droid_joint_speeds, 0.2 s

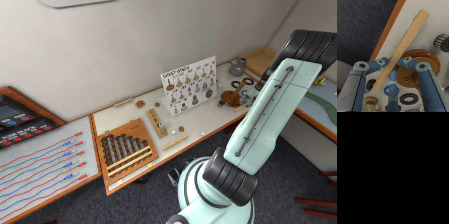R joints 68 43 88 10 46 -75, 195 -526 71, 1 0 -100, 100 0 1, 21, tips 0 -18 147, 15 10 146, -17 10 146. Torso joints 276. Base. Camera 34 176 693, 48 -27 -83, -48 -88 0

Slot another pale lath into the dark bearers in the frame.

[0.00, -0.03, 0.01, 0.00, 0.02, 0.00, 0.87, 0.000, 0.000, 0.000, 0.000, 0.000, 0.000, 0.000, 0.000, 0.000, 0.000, 0.000, 0.000, 0.00]
